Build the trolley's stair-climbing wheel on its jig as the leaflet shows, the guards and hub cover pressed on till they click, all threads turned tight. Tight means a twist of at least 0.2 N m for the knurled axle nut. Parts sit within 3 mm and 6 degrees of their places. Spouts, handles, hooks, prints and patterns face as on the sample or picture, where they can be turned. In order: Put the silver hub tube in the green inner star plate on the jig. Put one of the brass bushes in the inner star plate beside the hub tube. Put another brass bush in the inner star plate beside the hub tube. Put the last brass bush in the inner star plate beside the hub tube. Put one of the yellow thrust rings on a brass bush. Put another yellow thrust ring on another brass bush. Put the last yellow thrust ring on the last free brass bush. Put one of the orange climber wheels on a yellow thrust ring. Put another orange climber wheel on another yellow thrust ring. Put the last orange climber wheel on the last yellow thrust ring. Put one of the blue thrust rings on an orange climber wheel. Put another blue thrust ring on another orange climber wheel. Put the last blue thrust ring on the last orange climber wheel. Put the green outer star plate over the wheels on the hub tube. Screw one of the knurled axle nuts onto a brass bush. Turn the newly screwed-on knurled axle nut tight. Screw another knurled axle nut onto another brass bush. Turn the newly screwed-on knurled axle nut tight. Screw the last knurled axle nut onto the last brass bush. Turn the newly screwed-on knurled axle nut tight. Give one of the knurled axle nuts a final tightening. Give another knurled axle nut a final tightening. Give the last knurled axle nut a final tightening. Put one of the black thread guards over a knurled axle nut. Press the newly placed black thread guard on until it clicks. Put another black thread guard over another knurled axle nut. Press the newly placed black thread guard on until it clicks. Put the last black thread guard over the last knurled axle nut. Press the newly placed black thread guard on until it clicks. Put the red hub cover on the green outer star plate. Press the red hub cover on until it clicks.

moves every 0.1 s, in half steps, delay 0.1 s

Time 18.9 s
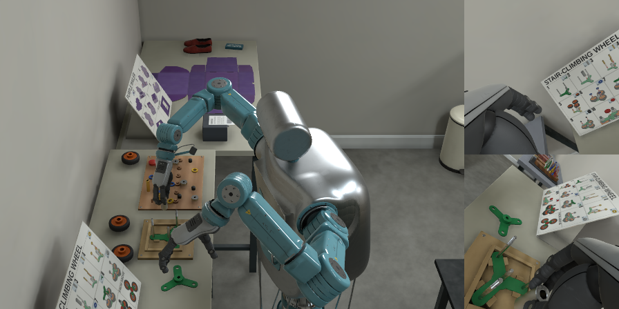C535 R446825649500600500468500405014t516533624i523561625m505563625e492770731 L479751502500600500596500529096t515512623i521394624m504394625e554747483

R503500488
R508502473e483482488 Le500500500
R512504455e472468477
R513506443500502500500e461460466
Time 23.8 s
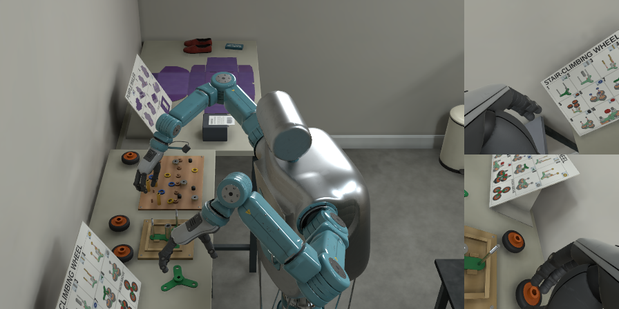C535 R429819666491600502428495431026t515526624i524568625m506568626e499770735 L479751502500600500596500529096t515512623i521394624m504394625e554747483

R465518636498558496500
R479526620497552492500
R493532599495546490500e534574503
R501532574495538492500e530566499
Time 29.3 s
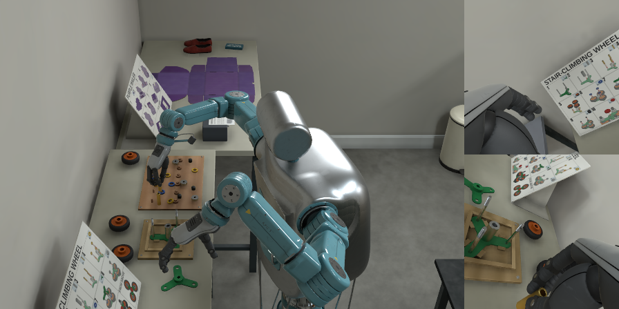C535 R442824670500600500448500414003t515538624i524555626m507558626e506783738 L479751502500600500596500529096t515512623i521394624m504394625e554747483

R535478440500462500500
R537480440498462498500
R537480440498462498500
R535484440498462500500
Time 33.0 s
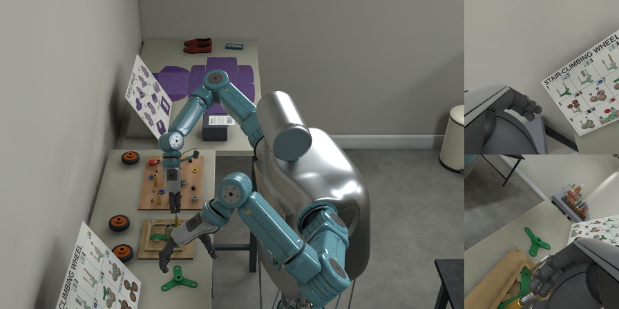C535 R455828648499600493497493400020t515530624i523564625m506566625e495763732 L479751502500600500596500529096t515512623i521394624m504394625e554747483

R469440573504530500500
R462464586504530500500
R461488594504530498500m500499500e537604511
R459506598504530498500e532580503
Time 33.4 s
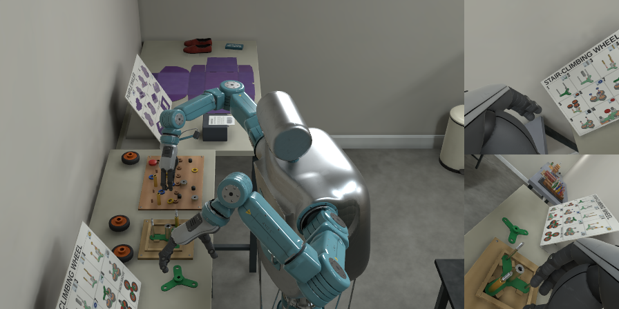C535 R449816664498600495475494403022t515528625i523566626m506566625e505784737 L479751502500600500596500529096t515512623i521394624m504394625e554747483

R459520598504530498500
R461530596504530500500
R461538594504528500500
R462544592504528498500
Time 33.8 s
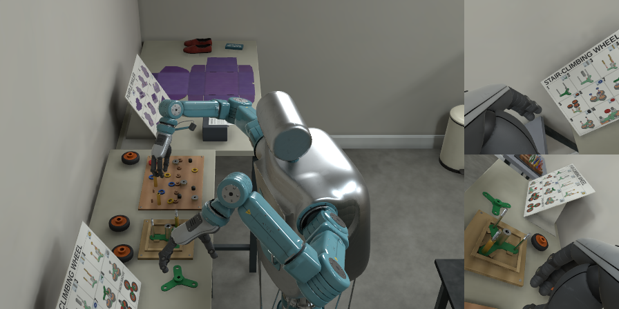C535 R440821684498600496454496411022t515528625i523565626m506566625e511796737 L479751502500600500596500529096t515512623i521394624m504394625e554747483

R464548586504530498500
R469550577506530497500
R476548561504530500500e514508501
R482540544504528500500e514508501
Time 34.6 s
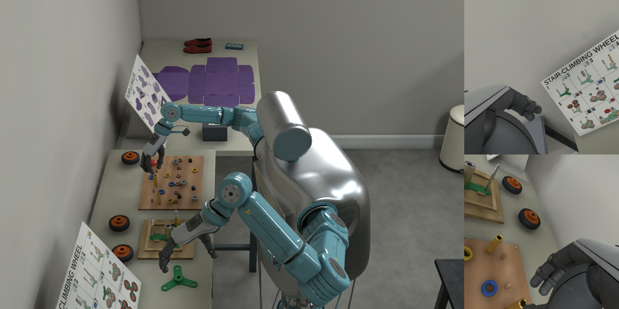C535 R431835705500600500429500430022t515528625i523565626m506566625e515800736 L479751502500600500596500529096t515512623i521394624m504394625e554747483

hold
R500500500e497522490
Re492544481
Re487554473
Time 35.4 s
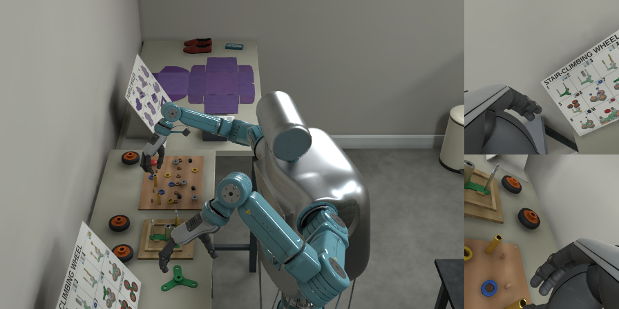C535 R432835705500600500429500430022t515528625i523565626m506566625e511816727 L479751502500600500596500529096t515512623i521394624m504394625e554747483

hold
hold
hold
hold
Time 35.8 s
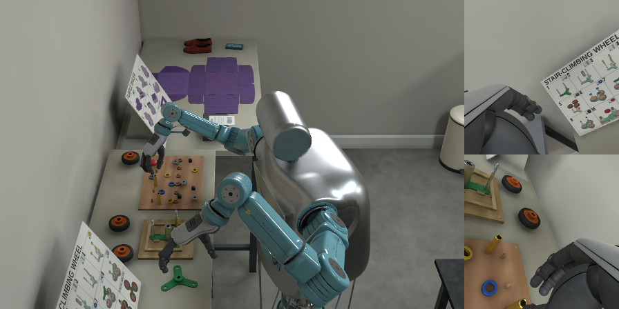C535 R432835705500600500429500430022t515528625i523565626m506566625e510818725 L479751502500600500596500529096t515512623i521394624m504394625e554747483

R500504500500498500500
R498520500498486500500
R498536498498474500500
R498542498500480500500
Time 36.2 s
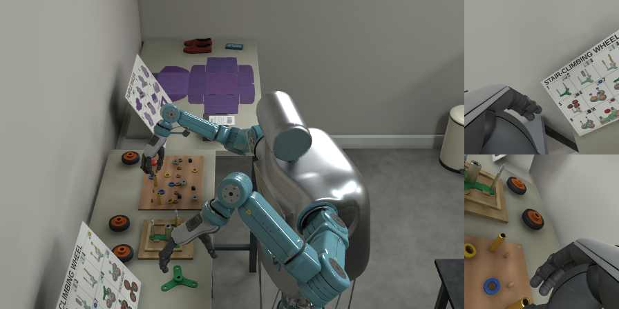C535 R431838705500600500434500425022t515528625i523565626m506566625e510818725 L479751502500600500596500529096t515512623i521394624m504394625e554747483

R500538500
R500528500500498500500
R500520500
R500510500
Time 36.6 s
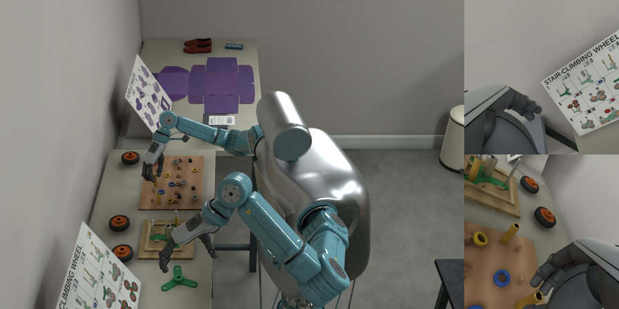C535 R431846705500600499439500421022t515528625i523565626m506566625e510820724 L479751502500600500596500529096t515512623i521394624m504394625e554747483

hold
R500500500
hold
Rt500504500i500497500m500497500
Rt500506500i500495500m500495500
Rt500506500i500495500m500495500
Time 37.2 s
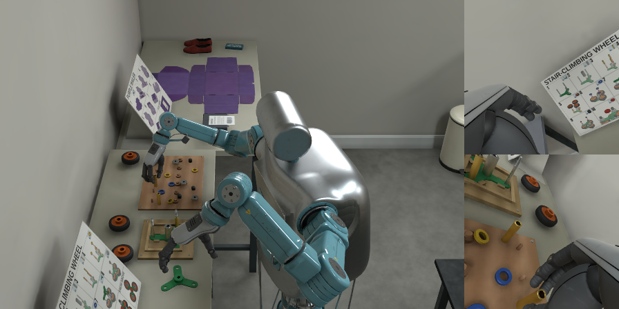C535 R431846705500600500439500421019t515530625i523564626m506564625e510820724 L479751502500600500596500529096t515512623i521394624m504394625e554747483

Rt500506500i500494500m500495500
Rt500506500i500494500m500495500
Rt500505500i500494500m500495500
Rt500502500i500497500m500499500
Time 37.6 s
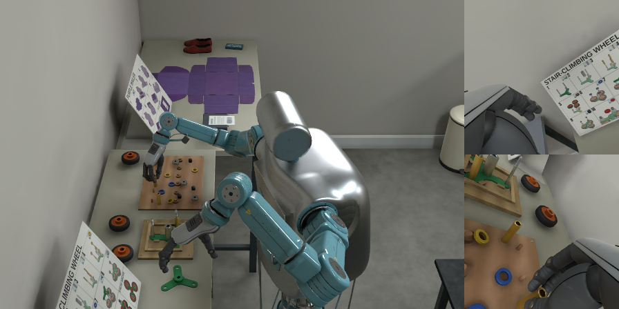C535 R431846705500600499439500421007t515536625i524557626m506558626e510820724 L479751502500600500596500529096t515512623i521394624m504394625e554747483

Rt500508497i499497498m500497498
Rt501515494i499495497m500495496
Rt502519493i498493497m500492496
R500498500t502517493
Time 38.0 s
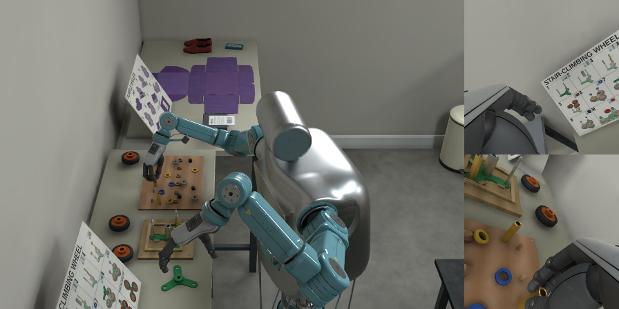C535 R431846705500600500439500421004t516538624i524557625m507558625e510820724 L479751502500600500596500529096t515512623i521394624m504394625e554747483

R500486500t501516494i498492497m499491496
R500470496t501515494
R502458480500496500500
R504454459500492500500
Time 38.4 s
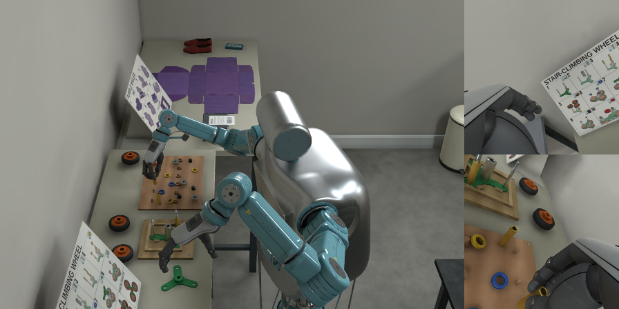C535 R431841704500600500440500420003t516539624i523556625m506558625e509819725 L479751502500600500596500529096t515512623i521394624m504394625e554747483

R506454435500492500500
R506454417500492500500
R507458407500492500500
R509462405500490500500
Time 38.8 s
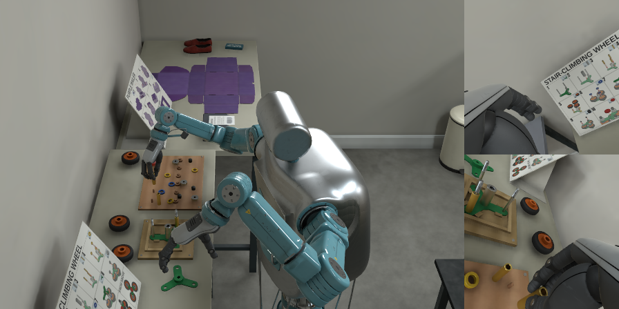C535 R433831687500600500445500417003t516539624i523556625m506558625e504816724 L479751502500600500596500529096t515512623i521394624m504394625e554747483

R509466405498490500500e460496480
R507468403498492500500e455500472
R507470401498492500500
R509472401498490500500
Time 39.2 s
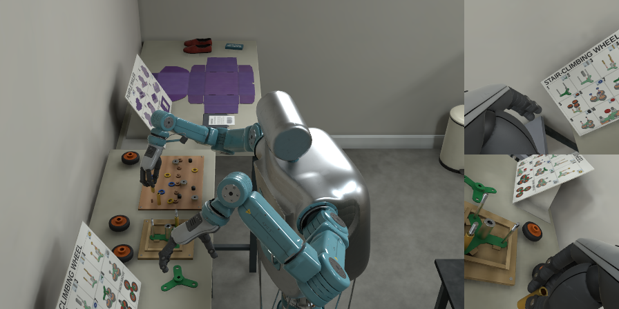C535 R434824666500600500450500413003t516539624i523556625m506558625e494815719 L479751502500600500596500529096t515512623i521394624m504394625e554747483

R509474401498490500500
R509476401498492500500
R507480405500492500500
R508486411500490500500
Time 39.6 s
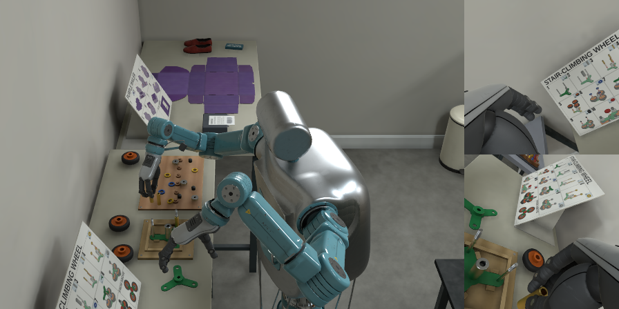C535 R436819645500600500456501410003t516539624i523556625m506558625e482815709 L479751502500600500596500529096t515512623i521394624m504394625e554747483

R507494425498490500500
R505500443498492500500t500515494e480512456
R503502470
R501502490
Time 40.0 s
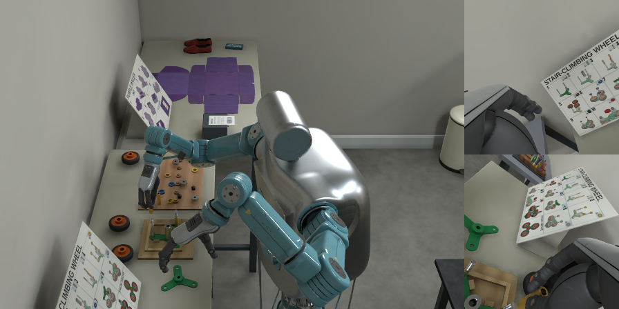C535 R437819633500600500461500408003t516539624i523556625m506558625e477815701 L479751502500600500596500529096t515512623i521394624m504394625e554747483

hold
hold
R502512504492500505500
R505524506487500507500
R505530506488500505500
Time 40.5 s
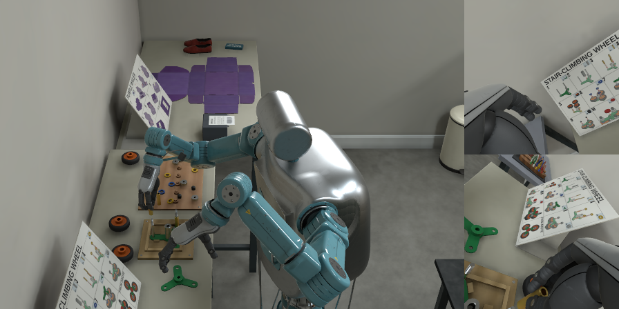C535 R437820633499600498461498408003t515539624i523556625m506558625e478817700 L479751502500600500596500529096t515512623i521394624m504394625e554747483

R502528502
R500530500
R500534500
R500548500
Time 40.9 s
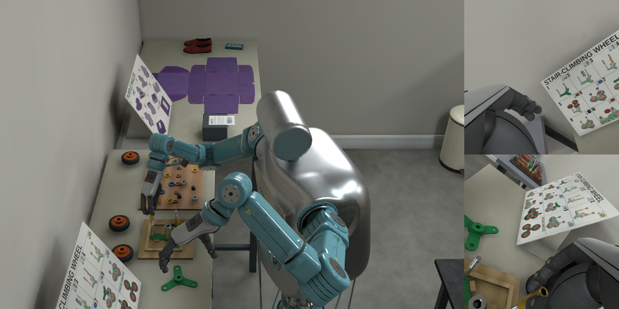C535 R438827633497600493461492408003t515539624i523556625m506558625e485822704 L479751502500600500596500529096t515512623i521394624m504394625e554747483

R500558500
R500560500
R500556498
R500544498
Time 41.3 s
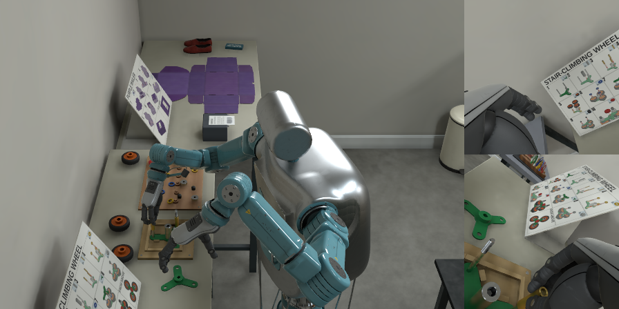C535 R438839633497600493461492408003t515539624i523556625m506558625e491826705 L479751502500600500596500529096t515512623i521394624m504394625e554747483

R500532500
R500518502
Rt500515495
R500500500
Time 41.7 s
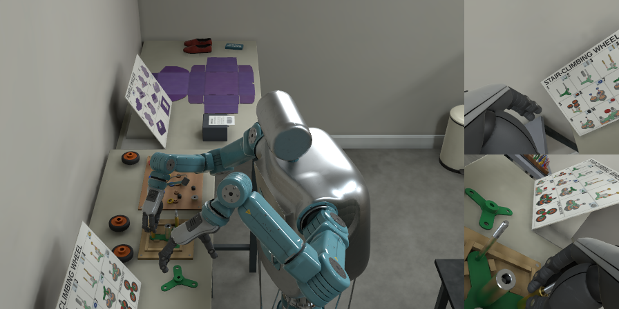C535 R438845633497600493461492408003t515539624i523556625m506558625e493828705 L479751502500600500596500529096t515512623i521394624m504394625e554747483

hold
Rt500511496i499494498m500493497
Rt500504498i500498499m500498499
Rt500499500i500501500m500501500
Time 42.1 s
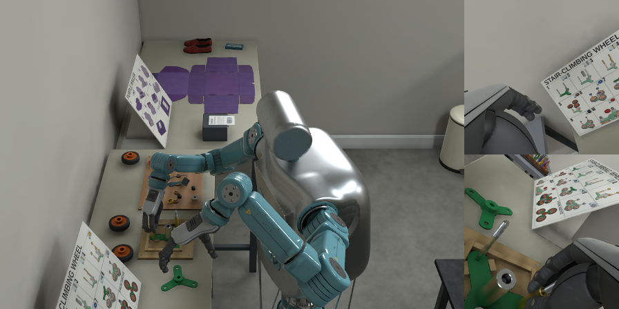C535 R438844633497600493461492408004t515538624i524556625m506558625e493828705 L479751502500600500596500529096t515512623i521394624m504394625e554747483

Rt500499500i500502500
R500496500t500499500i500502500m500502500
R500478500502500500500t500498500i500502500m500502500
R500456502t500493500i500506500m500506500
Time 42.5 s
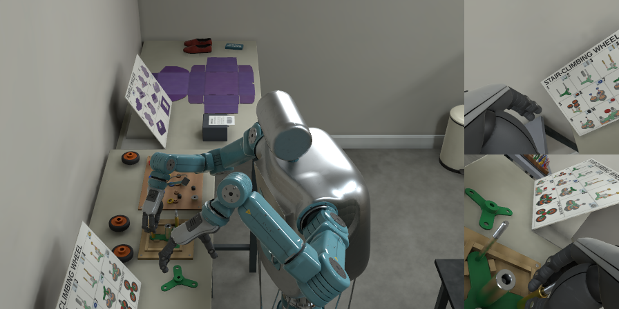C535 R438843633497600493461493408009t515536624i524559625m506561625e492827705 L479751502500600500596500529096t515512623i521394624m504394625e554747483

R500434504t500493500i500506500m500506500
R499418510502500498500m500504500
R498414524e462464502
R498418540502500498500m501499500e473462511
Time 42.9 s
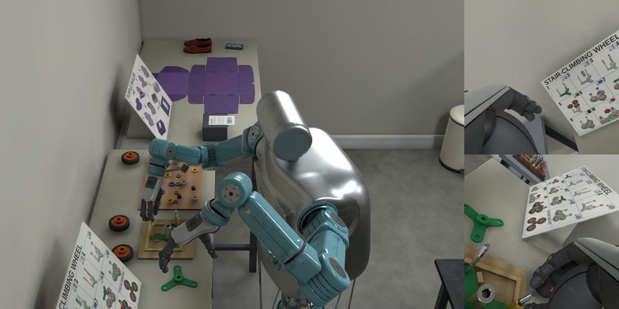C535 R437827636497600495461494408021t515529624i524564625m506566625e485821705 L479751502500600500596500529096t515512623i521394624m504394625e554747483

R500436560502500500500e491466527
R499460578504500500500e510470541
R498492589e531482549
R497516593502500498500e547492550
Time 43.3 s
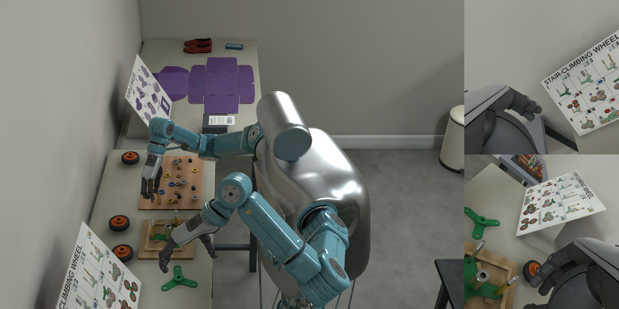C535 R437818651498600496461496408021t515529624i524565625m507565625e487815713 L479751502500600500596500529096t515512623i521394624m504394625e554747483

R499536593e554500545
R498546587504500498500e554506535
R497554579
R498556568504500498500
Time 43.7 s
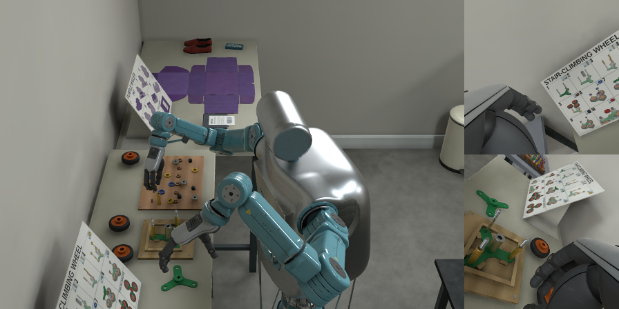C535 R437827670499600497461497408021t515529624i524565625m507565625e498816721 L479751502500600500596500529096t515512623i521394624m504394625e554747483

R499552552
R499542536504500500500
R500524518
hold
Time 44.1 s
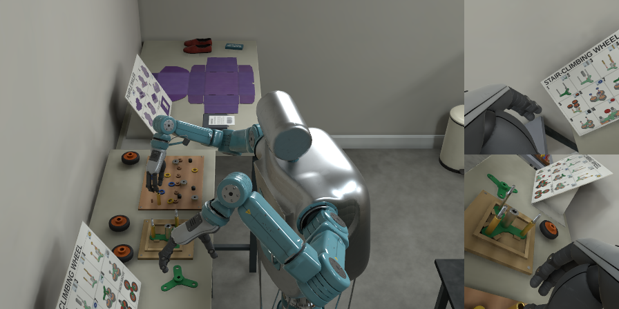C535 R437835679500600499461499408021t515529624i524565625m507565625e504818723 L479751502500600500596500529096t515512623i521394624m504394625e554747483

R500502500
hold
R500504500
R500518498
R500536498
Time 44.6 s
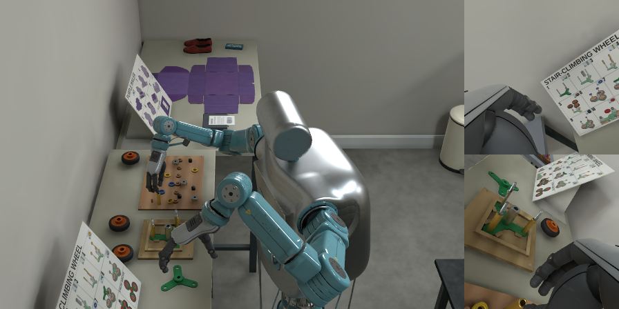C535 R437836679500600500461500408021t515529624i524565625m507565625e504819722 L479751502500600500596500529096t515512623i521394624m504394625e554747483

R500540500
R502536500
R502528500
R500518500
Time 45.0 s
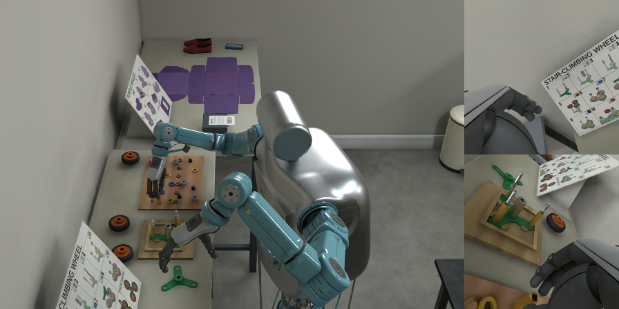C535 R437844678500600500461500408021t515529624i524565625m507565625e507822721 L479751502500600500596500529096t515512623i521394624m504394625e554747483

R500510500
hold
hold
hold
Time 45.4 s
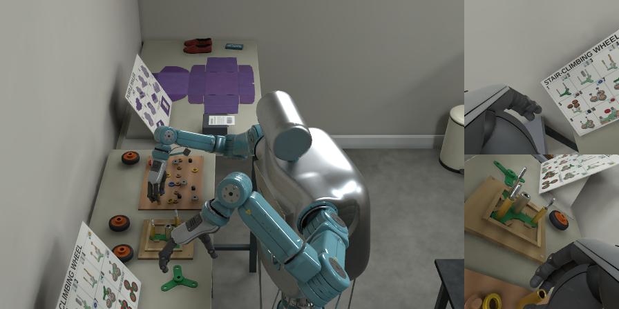C535 R437846678500600500461500408021t515529624i524565625m507565625e507822721 L479751502500600500596500529096t515512623i521394624m504394625e554747483

Rt500505500i500496500m500495500
hold
Ri500496500m500495500
Rt500504500i500496500m500495500
Rt500504500i500496500m500495500
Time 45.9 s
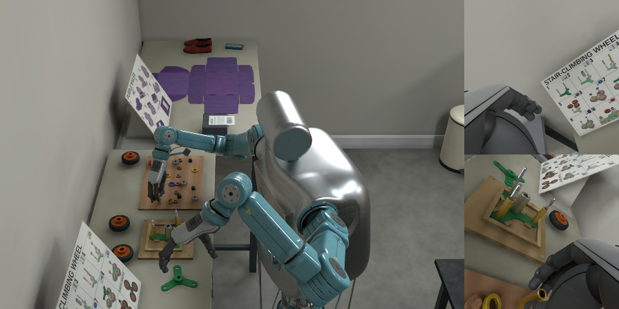C535 R437846678500600500461500408011t515534624i524560625m507559625e507822721 L479751502500600500596500529096t515512623i521394624m504394625e554747483

Rt500504500i500495500m500495500
Rt500499500i500495500m499500500
Rt500502499i500499500m499498499
Rt501509498i499498499m499496498
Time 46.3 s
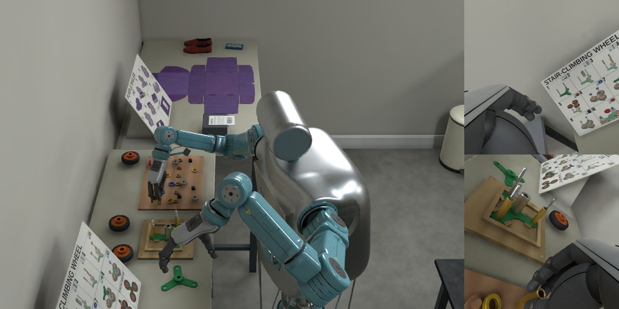C535 R437846678500600500461500408008t515534625i524556626m506557626e507822721 L479751502500600500596500529096t515512623i521394624m504394625e554747483

Rt501514496i499497498m500493497
R500492500i499496498
R500480500t501512496i499494498m500493497
R501466492500494500500
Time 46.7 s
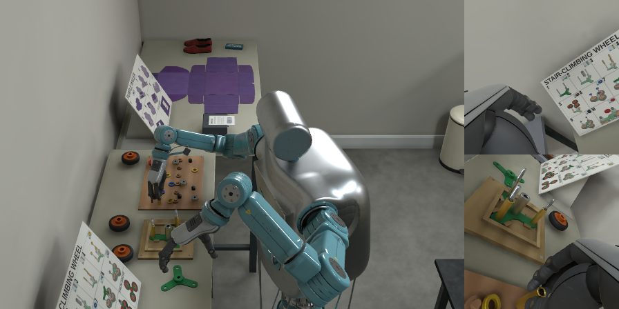C535 R437844678500600500461500408004t515537624i524557625m507556625e507821721 L479751502500600500596500529096t515512623i521394624m504394625e554747483

R508454475500486500500
R516448452500482500500i498493497
R524450433500480500500
R529452421500480500500t500513496e458496478
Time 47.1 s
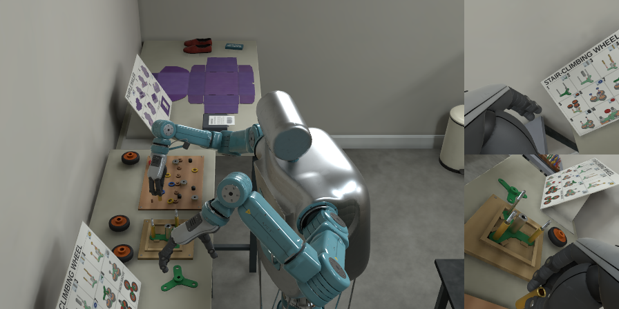C535 R440834669500600500472500404004t516537624i524557625m507555625e500818721 L479751502500600500596500529096t515512623i521394624m504394625e554747483

R530456415500480500500
R532460411500480498500t501514495i498493498
R532464409498480498500m499493497
R532466409498480500500t501515494i498492497
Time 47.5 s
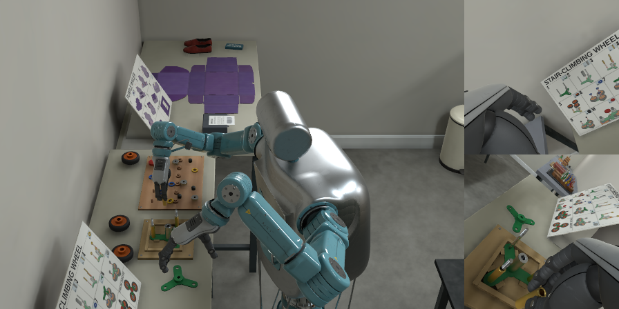C535 R446826653500600501485501401004t515537624i524557625m506555625e492817716 L479751502500600500596500529096t515512623i521394624m504394625e554747483

R531468407498480500500t501516494i498490496m499492496
R532472409500480500500e445488449
R530476413500480500500e451486448
R527484425498480498500
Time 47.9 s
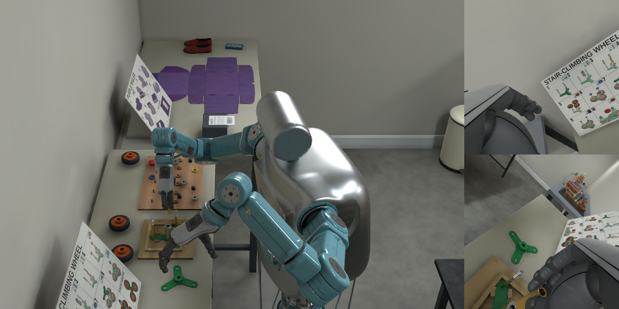C535 R453819631500600501502501400003t515538624i523557625m506555625e478815702 L479751502500600500596500529096t515512623i521394624m504394625e554747483

R522496438498480498500
R514504458498484500500t500510497i499493498m501495498
R506502481
hold
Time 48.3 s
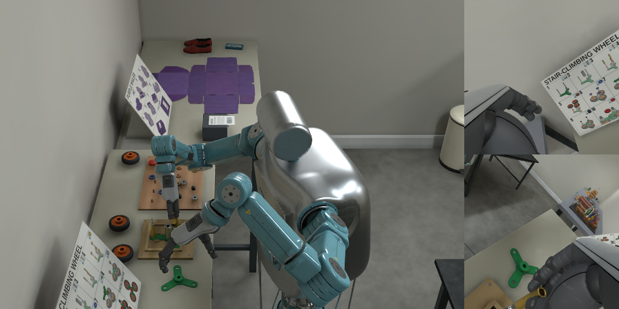C535 R457819622500600500513500401004t515537624i524557625m507555625e474816694 L479751502500600500596500529096t515512623i521394624m504394625e554747483

hold
Rt500512496
R498506502496500500500
R498518504492500501500t500513495
